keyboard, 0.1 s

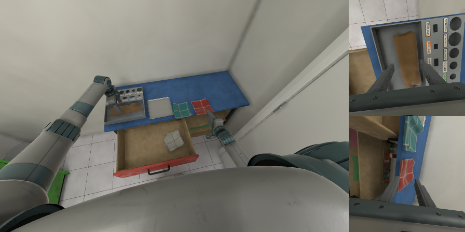R 245 764 479, -19 41 89, -8 -91 41, 49. L -406 746 546, -2 100 9, -22 -9 97, 81. Base. Head -12 58. Camera 1607, 0 85 53, 100 0 0

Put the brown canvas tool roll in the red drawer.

R> d1 f7 w2 i3 j1 L> f4 w1
